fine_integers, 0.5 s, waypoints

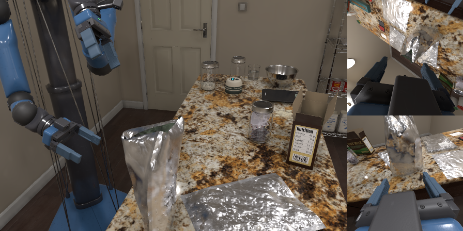R 651 -68 1127, 69 61 -40, 67 -75 1, 93. L 678 19 1395, 67 3 -74, -59 62 -51, 94. Camera 1427 -189 1601, -78 43 -45, 49 87 -3
65089,-6765,112665,-21975,-8452,-14376,9300,67750,1866,139465,-10770,21857,-3737,9376

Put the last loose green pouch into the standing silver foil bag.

done
